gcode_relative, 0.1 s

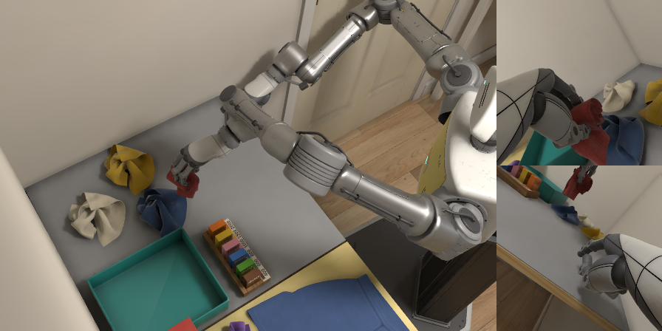R 661 -157 15, 20 28 -94, 56 75 34, 0, tips 27 86 101, 32 119 131, 5 44 71, -10 41 63. L 749 180 166, 29 30 -91, -62 -66 -42, 16, tips 16 -35 133, 25 -67 135, 6 -67 135, -11 -63 132. Base. Camera 452 919 1504, 9 -52 -85, -96 -26 6

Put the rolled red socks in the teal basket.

T2 G91 G1 X2.6 Y16.7 Z1.3 A-0.3 B0.3 C0.2 S0.7
